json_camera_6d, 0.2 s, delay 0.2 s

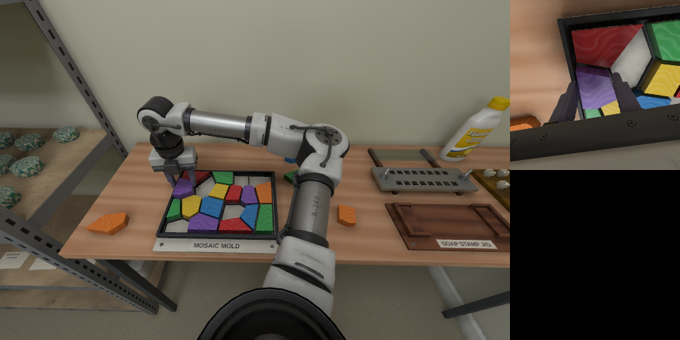R -214 37 600, 0 71 70, 99 -8 8, 47. Base. Camera 503, 0 -70 -71
{"arm": {"position": [-0.214, 0.037, 0.600], "rotation": [-0.114, -0.699, 0.706, 0.993, -0.083, 0.079], "gripper": 0.047}, "base": [0.000, 0.000, 0.000]}

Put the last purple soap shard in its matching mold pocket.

{"arm": {"position": [-0.214, 0.048, 0.610], "rotation": [-0.115, -0.699, 0.705, 0.993, -0.082, 0.080], "gripper": 0.045}, "base": [0.000, 0.000, 0.000]}
